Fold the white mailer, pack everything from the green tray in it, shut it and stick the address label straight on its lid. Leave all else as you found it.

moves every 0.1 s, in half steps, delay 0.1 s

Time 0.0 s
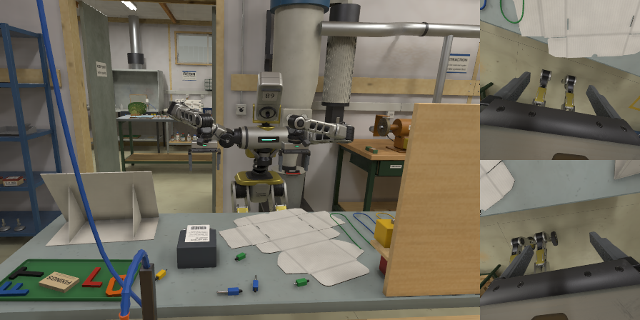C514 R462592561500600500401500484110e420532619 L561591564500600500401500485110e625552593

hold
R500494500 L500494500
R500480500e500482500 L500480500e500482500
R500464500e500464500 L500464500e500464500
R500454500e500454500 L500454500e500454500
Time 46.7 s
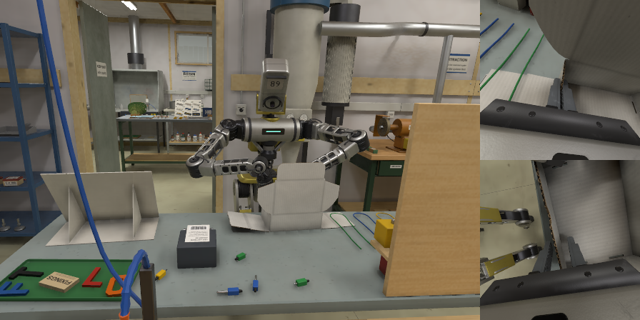C514 R540630542534594505514500401030e453588560 L581626521512554417401499485003e635557574

R488446495
R480414496
R477402496
R480418496
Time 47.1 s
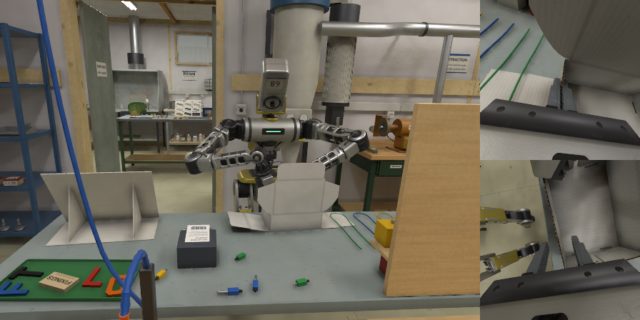C514 R537615542534594504514499401045e451581558 L581626521512554417401499485003e635557574

R490456497
hold
hold
hold
hold
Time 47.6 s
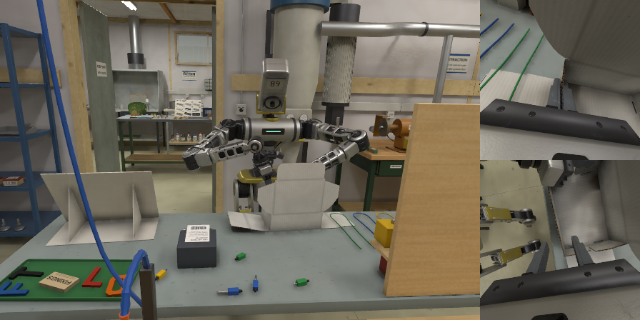C514 R535609542534594504514499401045e450578558 L581626521512554417401499485003e635557574

hold
R501502496
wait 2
R501500498
hold
R500502497501502498460
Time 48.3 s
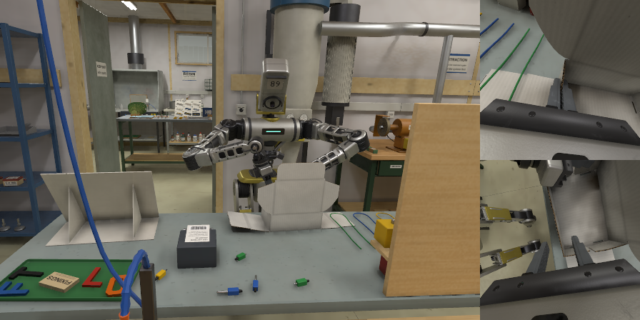C514 R536609541534594504514500401045e451579558 L581626521512554417401499485003e635557574

R482504487506520492460
R457508474510540485469
R443512465512552479500
R440514462514554478500
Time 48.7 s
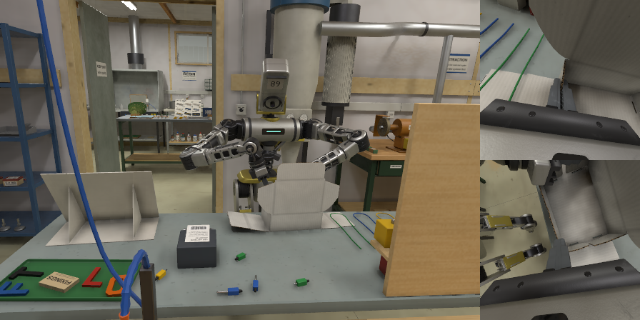C514 R530610538542591502495504400000e441580565 L581626521512554417401499485003e636557574

R441512461514554478500
R441510461512554479500e438484560
R441512461512554479500
R439512461512554479500
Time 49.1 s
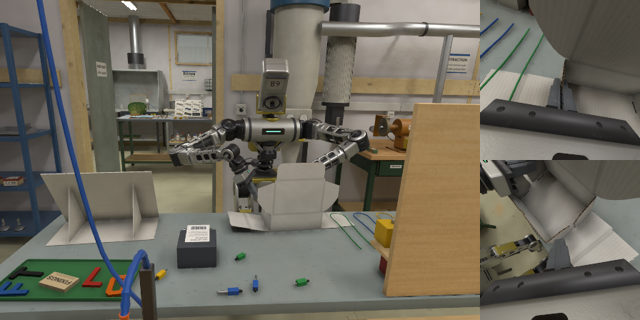C514 R519612530554584492461516409000e430578575 L581626521512554417401499485003e635557574

R437512460514554478500
R439512461514554478500
R439512461512554479500
R437512460512554479500
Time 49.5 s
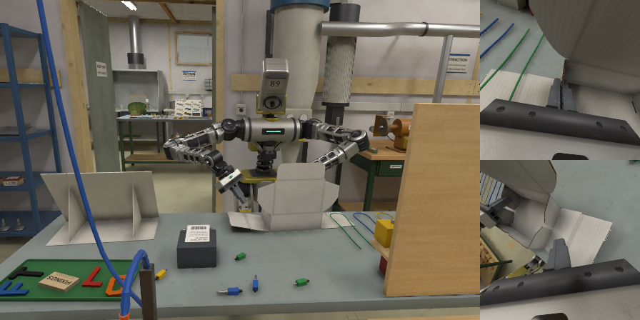C514 R504615521561575475430535438000e420573589 L581626521512554417401499485003e635557574

R436512458512554479500
R437512460512554479500
R445516466510546482500
R457518474507536485500
